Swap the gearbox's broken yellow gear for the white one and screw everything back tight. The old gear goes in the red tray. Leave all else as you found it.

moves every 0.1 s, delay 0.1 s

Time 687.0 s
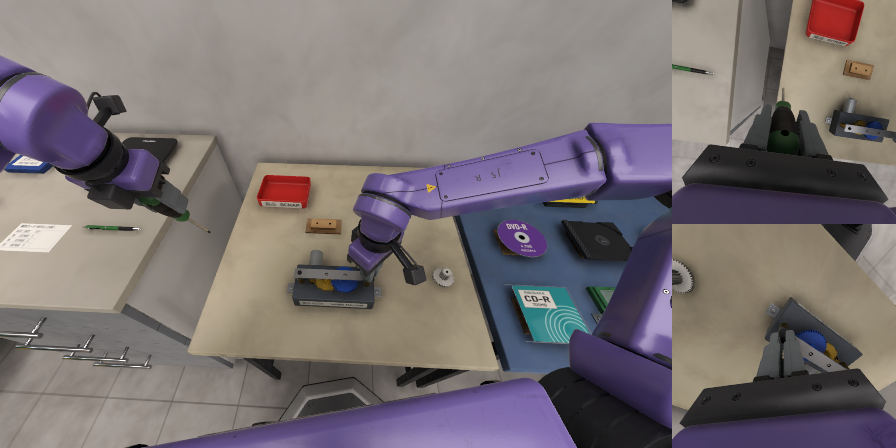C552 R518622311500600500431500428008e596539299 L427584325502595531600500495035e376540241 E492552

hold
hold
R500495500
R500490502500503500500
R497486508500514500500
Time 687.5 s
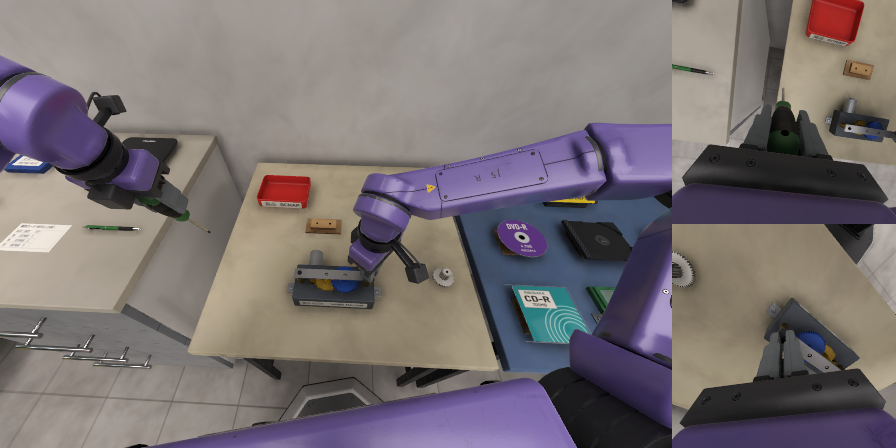C552 R518621311500600500431500427008e596539298 L427584325502595531600500495035e376540241 E492552

R494486516500528500500
R490493524500544500500
R487501531500555500500
R485508534500562500500
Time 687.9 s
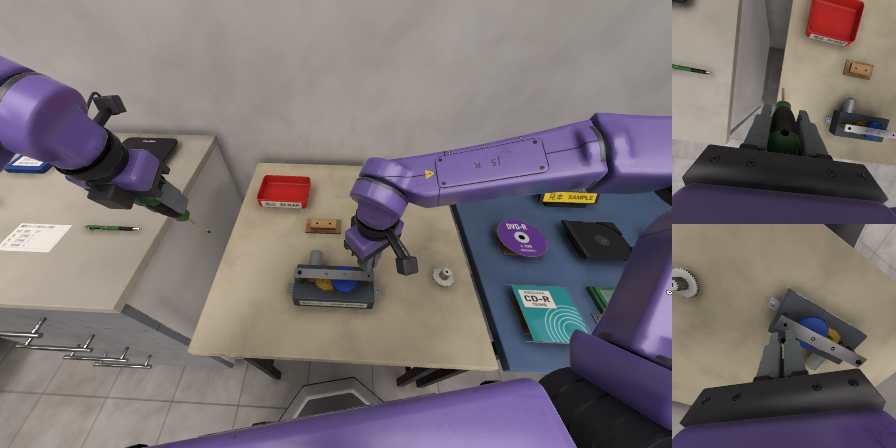C552 R516618316500600500416500446008e594538299 L427584325502595531600500495035e376540241 E492552

R485510536500565500500
R485511536500565500500
R485511536501565500500
R485511536501565500500
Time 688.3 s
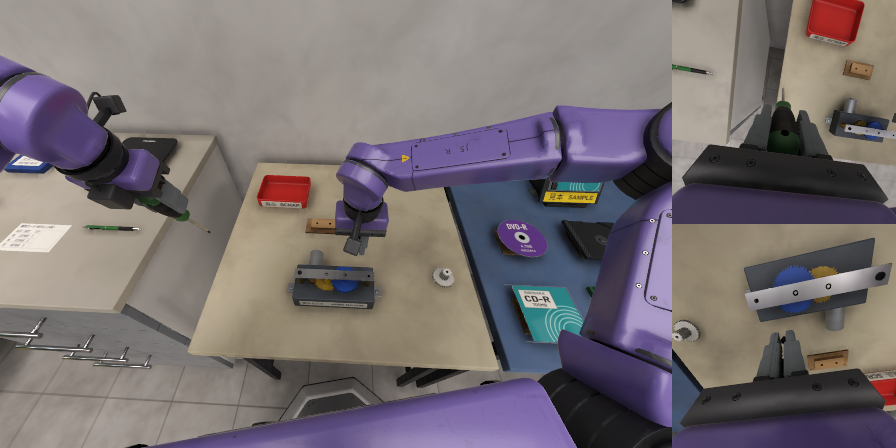C552 R511620327500600499401500514008e588539304 L427584325502595531600500495035e376540241 E492552

R485511536501566500500
R485510536501566500500e475507512
R485510536501566500500
R485510536501566500500
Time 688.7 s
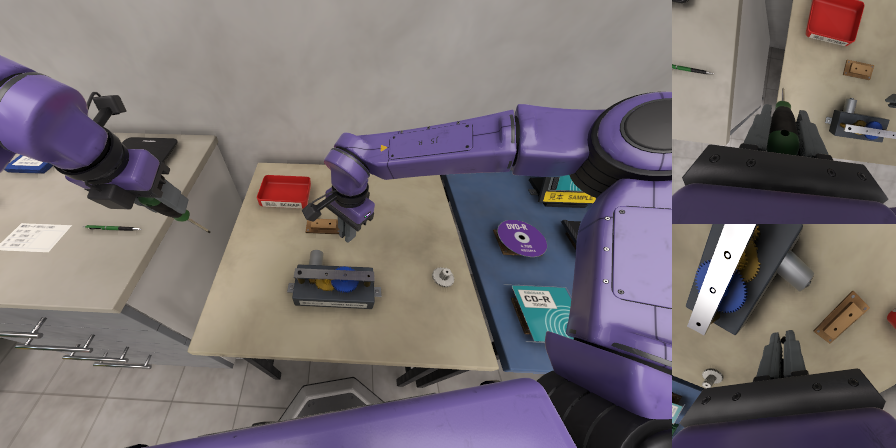C552 R506624338500600499436501577008e580542308 L427584325502595531600500495035e376540241 E492552

R485511536500566500500
R485511536500566500500
R486512534501563500500
R488517528501552500500
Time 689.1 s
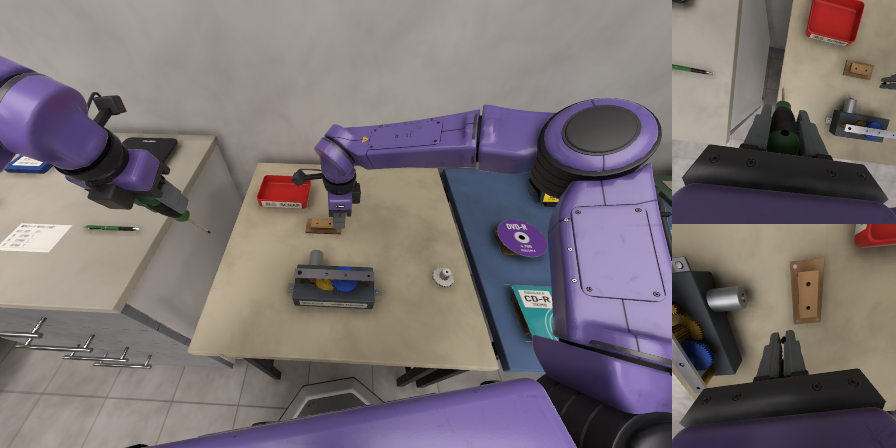C552 R501627350500600499505501600008e571546312 L427584325502595531600500495035e376540241 E492552

R492522520501537500500
R495519511501521501500
hold
hold
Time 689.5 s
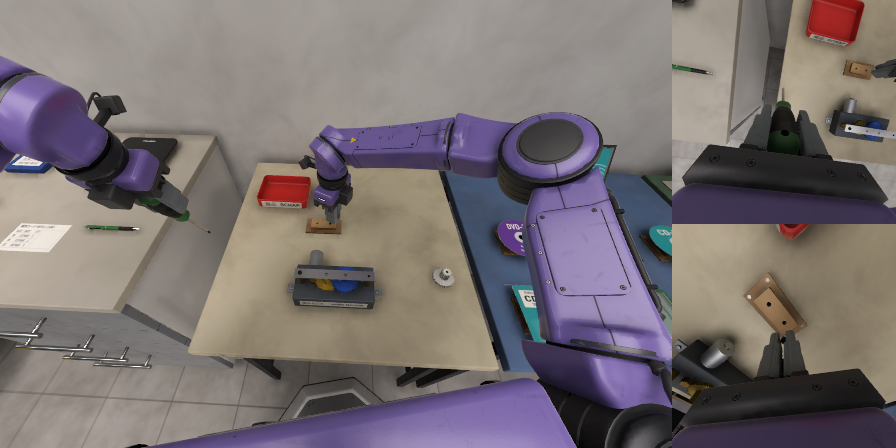C552 R498633358500600499552501586008e564551315 L427584325502595531600500495035e376540241 E492552

hold
hold
hold
hold
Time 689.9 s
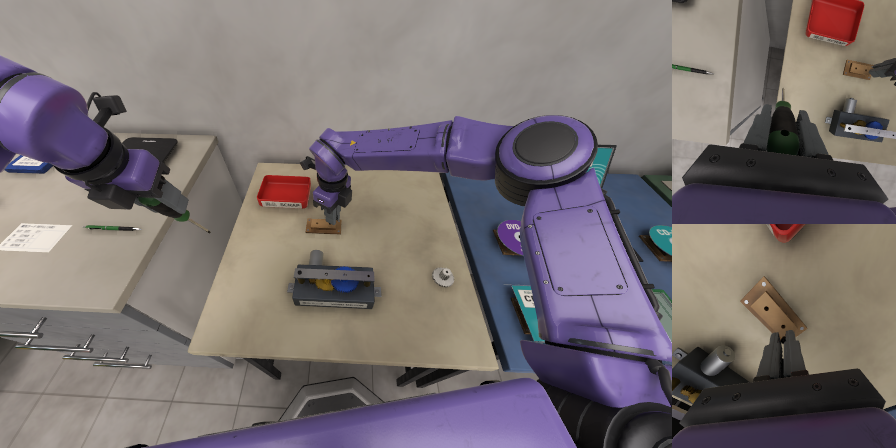C552 R498634358500600500554500584008e564552315 L427584325502595531600500495035e376540241 E492552

R500501501
R498502501
R497504502
R496505502
R496505503
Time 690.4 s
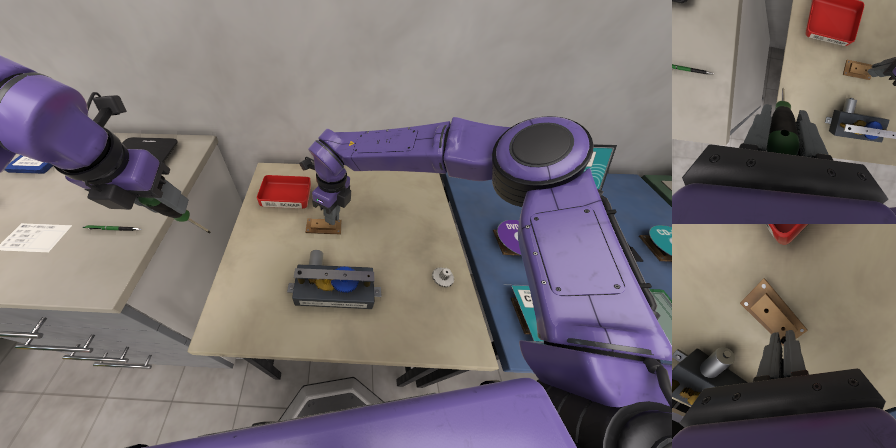C552 R497635359500600500554500584008e563553315 L427584325502595531600500495035e376540241 E492552

R496505503
R497506502
R498507501
R499508500
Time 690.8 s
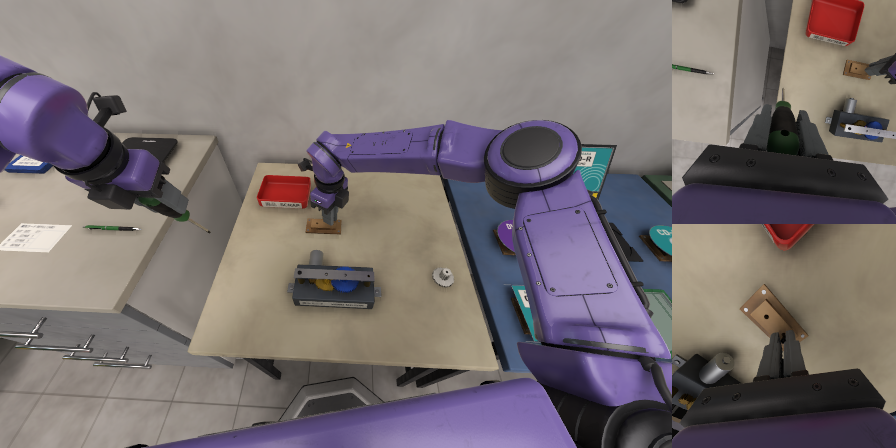C552 R496637360500600500554500584008e562554316 L427584325502595531600500495035e376540241 E492552

R500507500
R500507500
R500506500
hold
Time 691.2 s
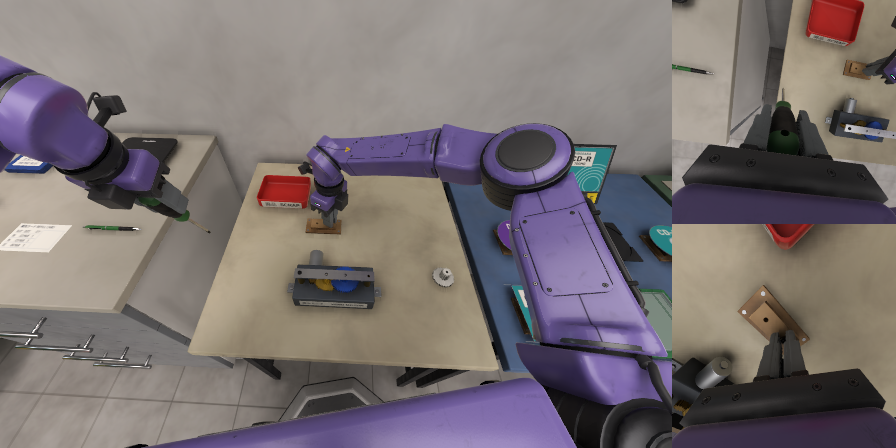C552 R496639360500600500554500584008e562555316 L427584325502595531600500495035e376540241 E492552

hold
hold
hold
R500500500500500499508
hold
